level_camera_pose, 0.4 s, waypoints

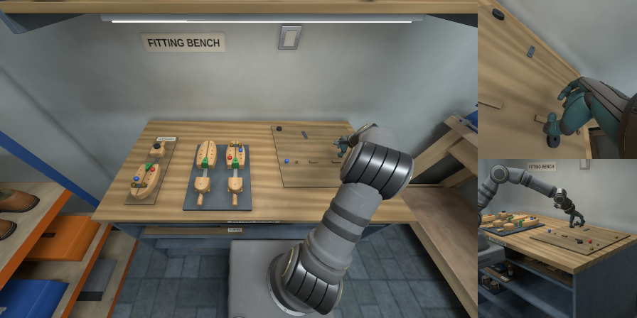R 450 545 511, -1 100 0, 34 0 94, 18, tips 13 18 90, 14 61 92, 5 36 62. Base. Head 0 49. Camera 623, 0 76 65, 100 0 0
R612636378499600500534500594018t500500500i500500500m500500500 B500500500 E500500

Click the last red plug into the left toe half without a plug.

R637643376500600500566500575018
